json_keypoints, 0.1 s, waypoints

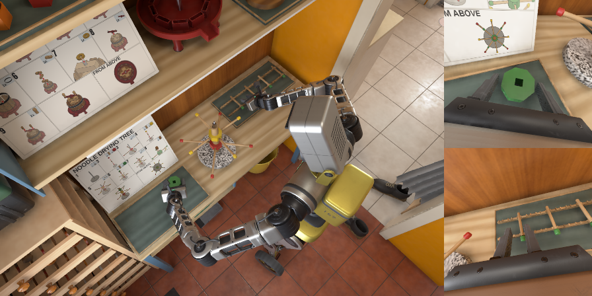R 556 -271 129, 75 -14 -64, -18 -98 0, 26. L 569 283 33, 59 -50 -64, -64 -77 0, 78. Base. Camera 41 527 1471, 29 -33 -90, -78 -62 -2
{"right": {"points": [465.6, -254.1, 205.9, 560.1, -248.3, 128.8, 552.0, -293.1, 128.9]}, "left": {"points": [498.3, 342.4, 109.6, 537.4, 245.6, 33.0, 600.1, 320.3, 32.6]}, "base": [0.0, 0.0, 0.000]}

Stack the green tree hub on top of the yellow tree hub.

{"right": {"points": [465.6, -254.1, 205.8, 560.2, -248.3, 128.7, 552.0, -293.1, 128.7]}, "left": {"points": [499.5, 342.5, 108.4, 537.7, 245.1, 31.7, 601.4, 319.9, 31.4]}}
